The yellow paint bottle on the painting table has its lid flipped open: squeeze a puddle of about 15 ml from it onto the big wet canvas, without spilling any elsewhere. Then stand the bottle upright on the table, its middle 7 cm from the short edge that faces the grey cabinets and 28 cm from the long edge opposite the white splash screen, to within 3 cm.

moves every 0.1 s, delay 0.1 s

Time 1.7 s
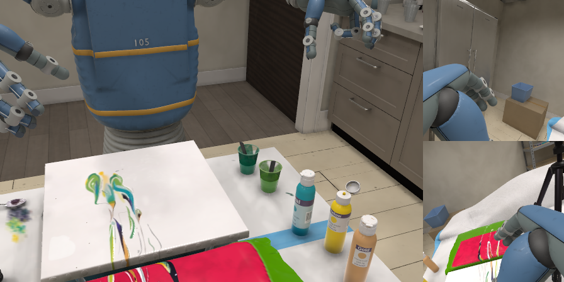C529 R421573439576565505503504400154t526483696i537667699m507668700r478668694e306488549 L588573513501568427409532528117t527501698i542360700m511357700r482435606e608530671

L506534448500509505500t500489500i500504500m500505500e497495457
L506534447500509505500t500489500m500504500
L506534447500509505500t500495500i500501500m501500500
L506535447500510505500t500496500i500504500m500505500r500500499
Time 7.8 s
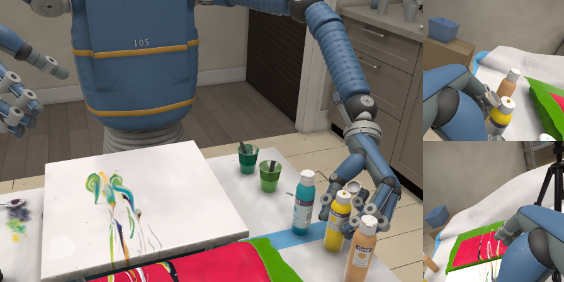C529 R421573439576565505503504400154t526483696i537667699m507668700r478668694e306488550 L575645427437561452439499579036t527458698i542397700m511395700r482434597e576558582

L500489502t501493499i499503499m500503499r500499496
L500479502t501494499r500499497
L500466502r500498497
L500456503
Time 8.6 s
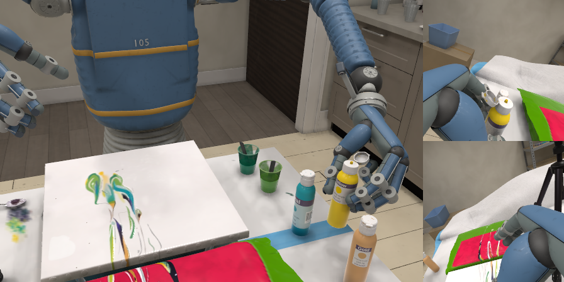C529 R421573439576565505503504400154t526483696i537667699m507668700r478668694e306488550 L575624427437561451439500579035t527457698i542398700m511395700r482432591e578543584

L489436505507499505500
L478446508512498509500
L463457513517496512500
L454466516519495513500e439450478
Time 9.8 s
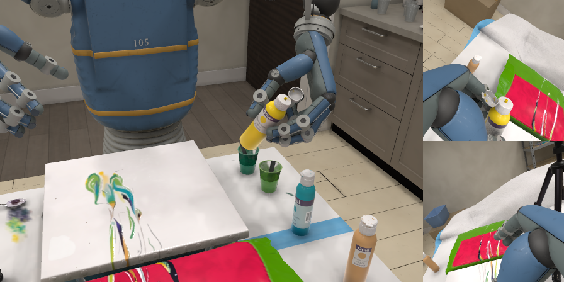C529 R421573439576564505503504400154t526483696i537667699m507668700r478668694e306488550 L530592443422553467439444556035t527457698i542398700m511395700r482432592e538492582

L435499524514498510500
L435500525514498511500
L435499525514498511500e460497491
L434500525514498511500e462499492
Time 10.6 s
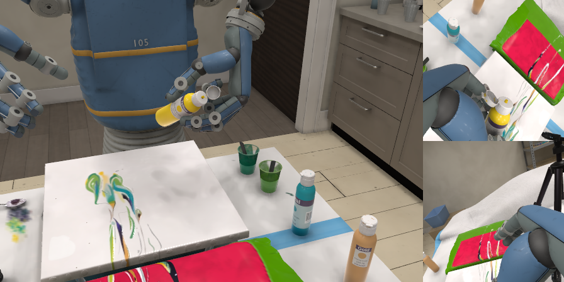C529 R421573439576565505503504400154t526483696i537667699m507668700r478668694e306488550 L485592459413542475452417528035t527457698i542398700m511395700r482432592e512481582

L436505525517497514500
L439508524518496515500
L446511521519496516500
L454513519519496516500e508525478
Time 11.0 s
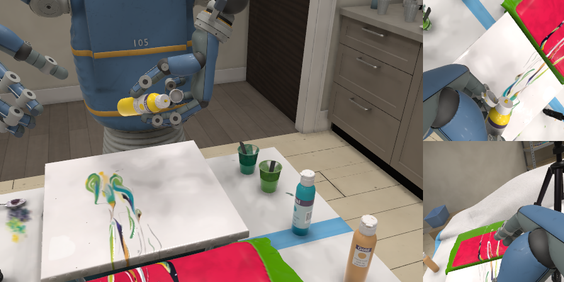C529 R421573439576565505503504400154t526483696i537667699m507668700r478668694e306488550 L463594467408533477465407509035t527457698i542398700m511395700r482432592e503481582

L468514514519496516500e518530476
L480515510519496516500
L491517506519495516500
L496518504519495516500
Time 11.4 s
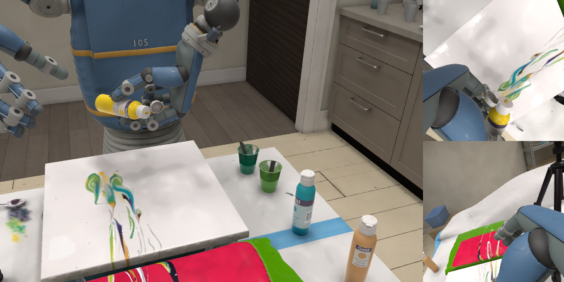C529 R421573439576565505503504400154t526483696i537667699m507668700r478668694e306488550 L452598471405521477482403485035t527457698i542398700m511395700r482432592e506487577

L500518502518495516500
L501518502518495516500
L501518503518495515500
L501517503518494515500
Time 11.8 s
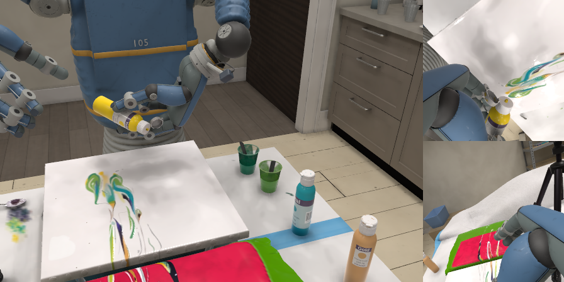C529 R421573439576565505503504400154t526483696i537667699m507668700r478668694e306488550 L451604471404509474501407463035t527457698i542398700m511395700r482432592e514499569

L500516503518494515500
L500515503518494515500
L500513503517495515500
L500511503516495514500
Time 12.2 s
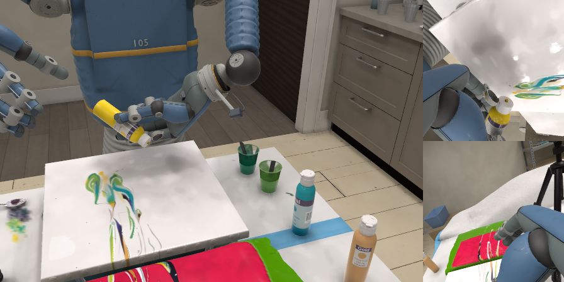C529 R421573439576565505503504400154t526483696i537667699m507668700r478668694e306488550 L451610471405499468520419444035t527457698i542397700m511395700r482432592e520512563

L500508503513496512500
L501505503510496509500
hold
L500500502502499502500
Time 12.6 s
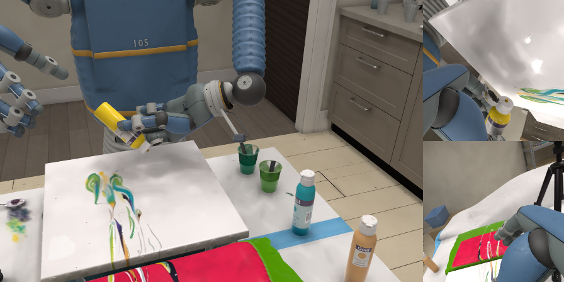C529 R421573439576565505503504400154t526483696i537667699m507668700r478668694e306488550 L451612471408492463533433434035t527457698i542397700m511395700r482432592e526522561

L500498501
hold
hold
Lt500493499m499504499r500500501
Lt500486497i499507498m499508497r500501502
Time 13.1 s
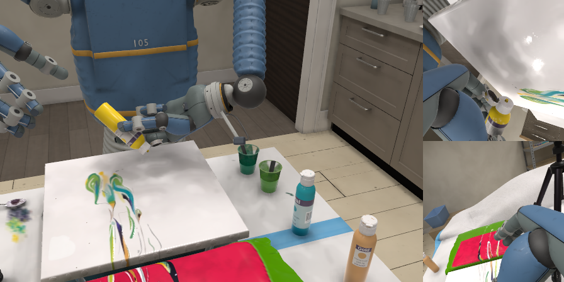C529 R421573439576565505503504400154t526483696i537667699m507668700r478668694e306488550 L451613471408491462534434433035t527457698i542397700m511395700r482432592e526523560

Lt501478495i499511497m499511496r500500501
Lm500511496r500500499
Lt501478494m500511496r500499497
hold
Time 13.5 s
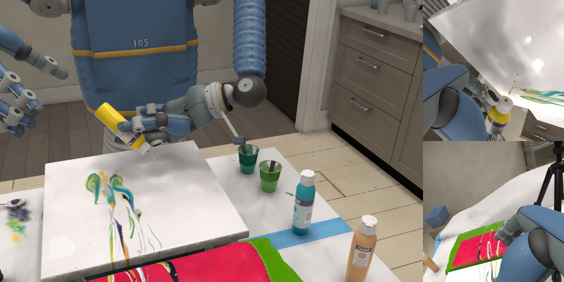C529 R421573439576565505503504400154t526483696i537667699m507668700r478668694e306488550 L451613471408491462534434433033t528455698i542398700m511395699r482432593e526523560

Lm499512496
hold
hold
hold
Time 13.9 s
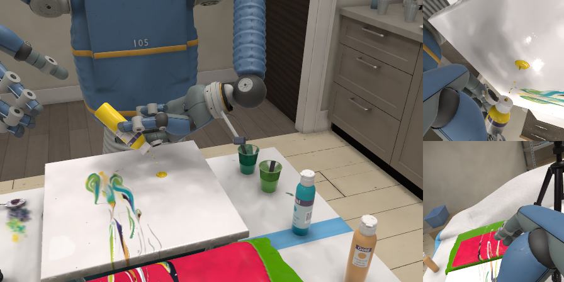C529 R421573439576565505503504400154t526483696i537667699m507668700r478668694e306488550 L451613471408491462534434433032t528455697i542398700m511395699r482432591e526523560

hold
hold
hold
hold
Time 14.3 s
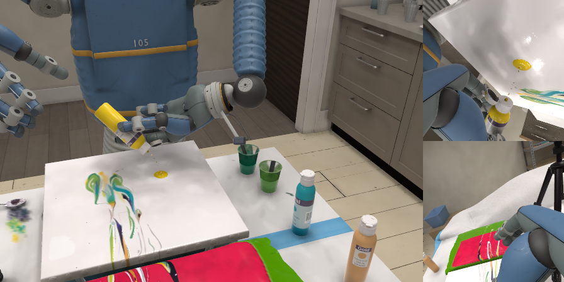C529 R421573439576565505503504400154t526483696i537667699m507668700r478668694e306488550 L451613471408491462534434433032t528455697i542398700m510395699r482432591e526523560

hold
hold
hold
hold
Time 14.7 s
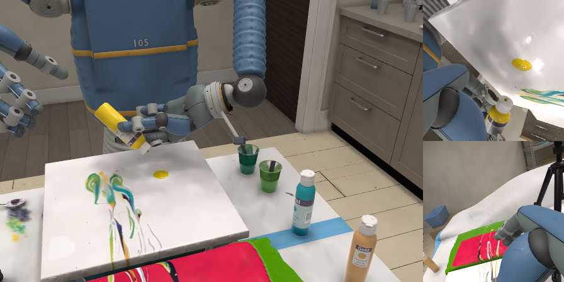C529 R421573439576565505503504400154t526483696i537667699m507668700r478668694e306488550 L451613471408491462534434433032t528455697i542398700m510395699r482432591e526523560

hold
hold
hold
Lt500480495i498511497
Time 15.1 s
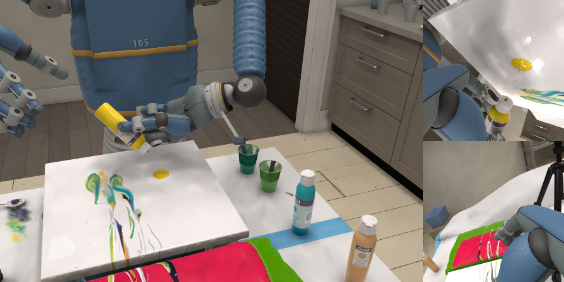C529 R421573439576565505503504400154t526483696i537667699m507668700r478668694e306488550 L451613471408491462534434433032t528455697i542398700m510395699r482432591e526523560

Lt499485497i499509498m500509497r499499499
Lt499489497i499507498m500507497
Lt499491498i499505499m500506498
Lt500492498i499504499m500505498
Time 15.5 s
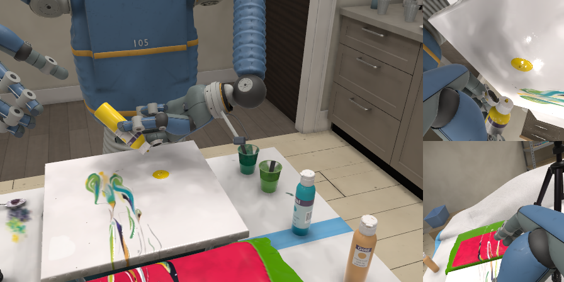C529 R421573439576565505503504400154t526483696i537667699m507668700r478668694e306488550 L451613471408491462534434433033t527456698i542398700m511395699r481431590e526523560

Lt500493499i500503499m500504499
Lt499494499
Lt499495499i500503499m500504499
Li499502500r500501501
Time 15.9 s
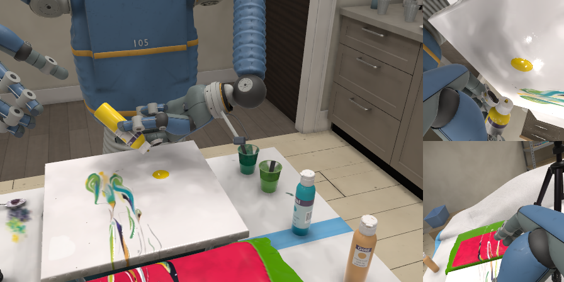C529 R421573439576565505503504400154t526483696i537667699m507668700r478668694e306488550 L451613471408491462534434433035t527457698i542398700m511395700r481431590e526523560

Lt500495499
Lm500503499r501501502
L501498501t500493499i500504499m500504499r501501503
L502498498t500486497i499507498m500508497r500501503
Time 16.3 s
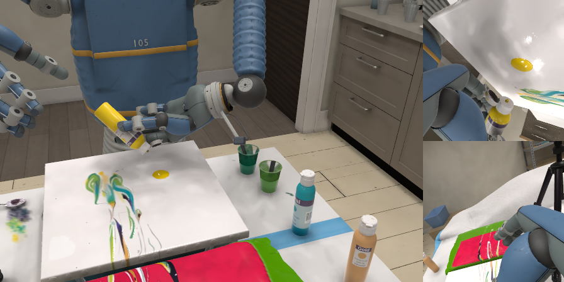C529 R421573439576565505503504400154t526483696i537667699m507668700r478668694e306488550 L451613471408491462534434433035t527457698i542397700m511395700r481432591e526523560

L503498493t501477495i499511497m499512496
L504498490t501476493i498512496m499513495r500500499
L504498490i498513496m499514495r500499498
L503498494r500499497
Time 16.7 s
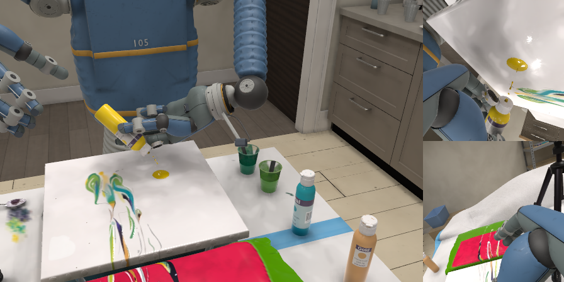C529 R421573439576565505503504400154t526483696i537667699m507668700r478668694e306488550 L452613468408491462534434433032t527455698i542398700m511395699r481432593e526525560

L502498497t502477494
hold
hold
hold
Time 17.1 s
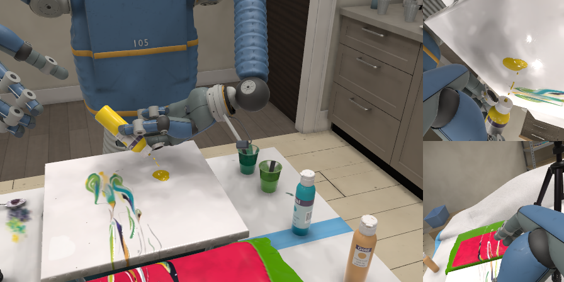C529 R421573439576565505503504400154t526483696i537667699m507668700r478668694e306488550 L453613467408491462534434433032t527455698i542399700m511396699r481432590e526527559

hold
hold
hold
hold
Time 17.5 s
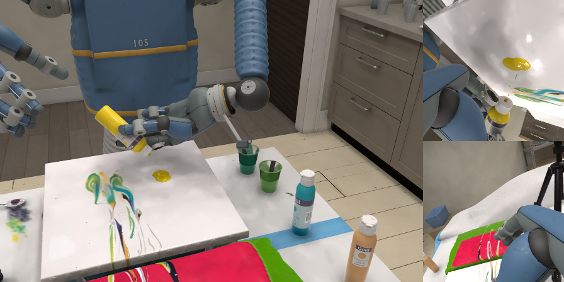C529 R421573439576565505503504400154t526483696i537667699m507668700r478668694e306488550 L453613467408491462534434433032t527455698i542399700m511396699r481432590e526527559

hold
hold
hold
hold
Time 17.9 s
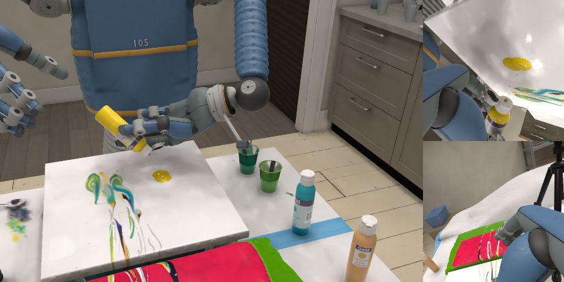C529 R421573439576565505503504400154t526483696i537667699m507668700r478668694e306488550 L453613467408491462534434433032t527455698i542399700m511396699r481432590e526527559

hold
hold
hold
hold
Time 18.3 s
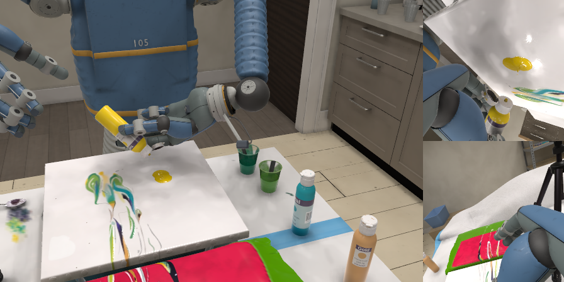C529 R421573439576565505503504400154t526483696i537667699m507668700r478668694e306488550 L453613467408491462534434433032t527455698i542399700m511396699r481432590e526527559

hold
Lt501482496i499509498m500510497r500499499
Lt501486497i499507498m500508497
Lt500489498i499506499m500507498
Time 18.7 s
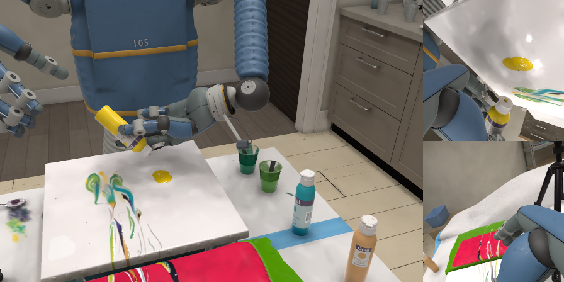C529 R421573439576565505503504400154t526483696i537667699m507668700r478668694e306488550 L453613467408491462534434433033t527456698i542398700m511395700r481431590e526527559

Lt500491498i499505499m500506498
Lt500492499i500504499
Lt500493499m500505499
Lt500493499i500503499
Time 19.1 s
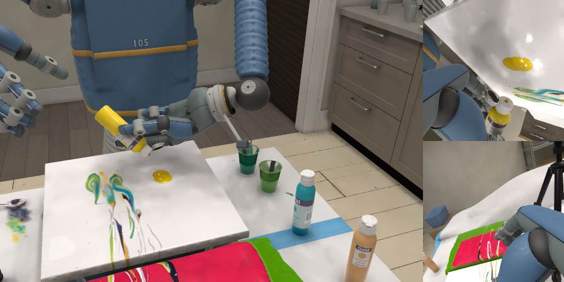C529 R421573439576565505503504400154t526483696i537667699m507668700r478668694e306488550 L453613467408491462534434433034t527457698i542398700m511395700r481431590e526527559

Lt500493499m500504499r500501501
hold
Lt500494498r500501502
L501498503t500492498i499504499m499505498r500501503
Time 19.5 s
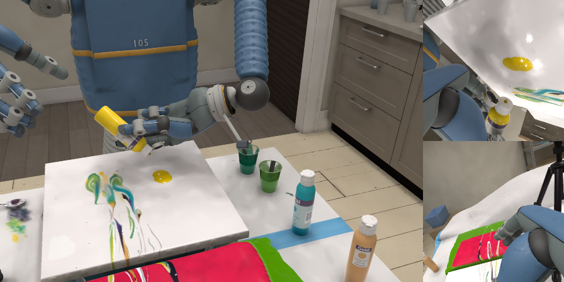C529 R421573439576565505503504400154t526483696i537667699m507668700r478668694e306488550 L453613467408491462534434433035t527457698i542398700m511395700r481431590e526527559

L504498506t501484496i499507498m499509497r500501503
L507498509t502476494i498511497m499512495
L510498511t502475493i498512496m500513495r500500499
L510498512r500499498
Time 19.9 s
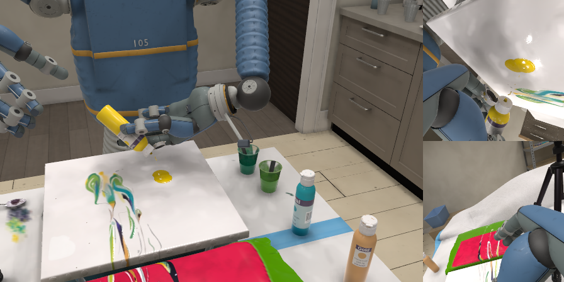C529 R421573439576564505503504400154t526483696i537667699m507668700r478668694e306488550 L454613468408491462534434433033t527456698i542398700m511396700r481433593e527526559

L508497509t502476494r500499497
Lm499513495
L501498502
hold
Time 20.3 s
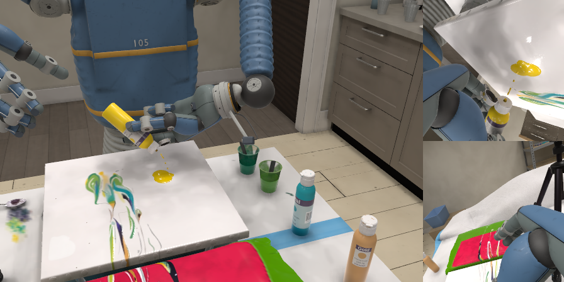C529 R421573439576565505503504400154t526483696i537667699m507668700r478668694e306488550 L456612470408491462534433434032t527455698i542399699m511396700r481432590e529524561

hold
hold
hold
hold
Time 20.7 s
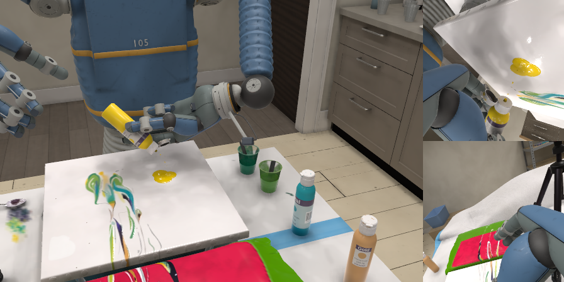C529 R421573439576565505503504400154t526483696i537667699m507668700r478668694e306488550 L456613470408491462534434433032t527455698i542399699m511396700r481432590e529524561

hold
hold
hold
hold
